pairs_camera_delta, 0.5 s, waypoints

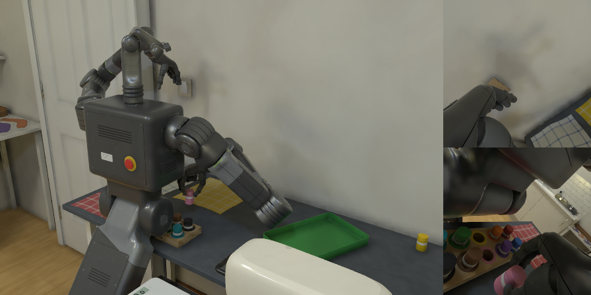R -117 165 1608, -24 91 34, -97 -24 -6, 25, tips 16 26 124, 24 65 125, 6 67 125, -10 43 56, -22 41 51. L -219 -263 1820, 0 94 35, -62 27 -73, 96, tips 15 12 123, 21 -106 124, 4 -106 125, -13 -107 122, -28 -104 102. Base. Camera 831, 0 -94 -35

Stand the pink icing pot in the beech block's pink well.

R: position x=-78 y=+27 z=-26 rotation rx=+0.2 ry=-7.1 rz=-2.2 grip=-15 thumb thumb_x=+1 thumb_y=+17 thumb_z=-5 index index_x=-1 index_y=-8 index_z=-2 middle middle_x=+0 middle_y=-8 middle_z=-2 ring ring_x=+0 ring_y=-1 ring_z=+0 little little_x=+1 little_y=-1 little_z=+1 | L: rotation rx=+0.1 ry=-0.4 rz=-0.3 | base forward=+0 left=+0 turn_left=+0.0
